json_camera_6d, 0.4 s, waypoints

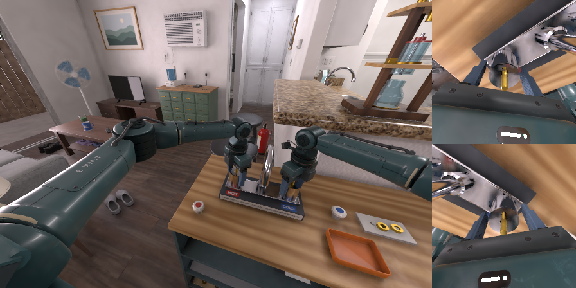R 270 160 545, -1 85 52, 89 -22 39, 72. L 78 128 599, 0 86 51, 45 46 -77, 72. Base. Camera 495, 0 -86 -51
{"right": {"position": [0.270, 0.160, 0.545], "rotation": [-0.448, -0.468, 0.762, 0.894, -0.224, 0.388], "gripper": 0.072}, "left": {"position": [0.078, 0.128, 0.599], "rotation": [0.894, -0.231, 0.384, 0.448, 0.456, -0.769], "gripper": 0.072}, "base": [0.000, 0.000, 0.000]}

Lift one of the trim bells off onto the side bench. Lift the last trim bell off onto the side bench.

{"right": {"position": [0.271, 0.159, 0.545], "rotation": [-0.448, -0.468, 0.762, 0.894, -0.223, 0.388], "gripper": 0.017}, "left": {"position": [0.078, 0.127, 0.598], "rotation": [0.894, -0.230, 0.384, 0.448, 0.456, -0.769], "gripper": 0.021}, "base": [0.000, 0.000, 0.000]}
